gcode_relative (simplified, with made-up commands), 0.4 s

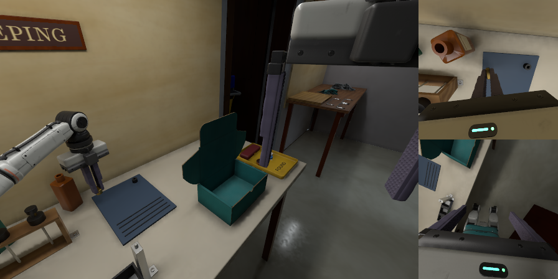R 374 -12 392, 0 0 -100, 0 -100 0, 128. L 425 618 73, 0 0 -100, 100 -8 0, 11. Base. Camera 153 39 523, 80 38 -45, 43 -90 0

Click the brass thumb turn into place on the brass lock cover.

T2 G91 G1 X-48.4 Y-28.3 Z64.5 A-0.1 B-0.1 C7.2 S0.0
